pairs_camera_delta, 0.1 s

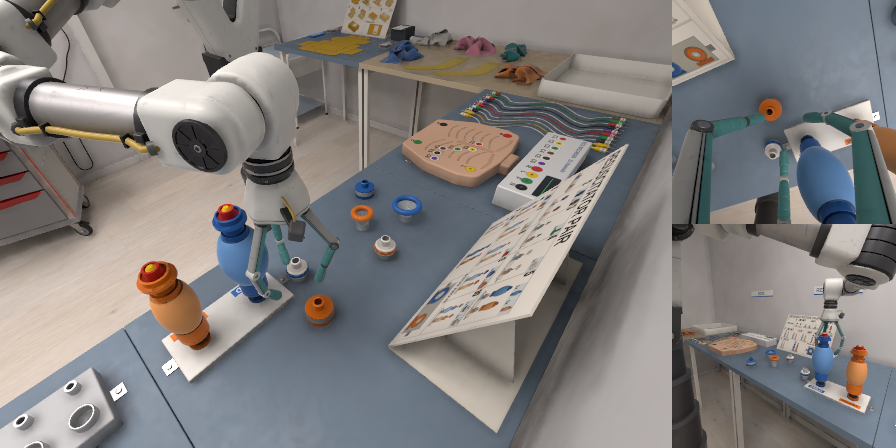R -70 86 525, 5 74 67, -100 -2 10, 67, tips 0 -40 200, 35 20 199, -35 20 199. Base. Camera 540, -6 -74 -67

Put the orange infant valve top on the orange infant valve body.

position x=+32 y=+30 z=+36 rotation rx=-1.6 ry=-18.3 rz=-17.0 grip=+1 thumb thumb_x=+0 thumb_y=+0 thumb_z=+0 index index_x=+0 index_y=+0 index_z=+0 middle middle_x=-1 middle_y=+0 middle_z=+0 | base forward=+0 left=+0 turn_left=+0.0
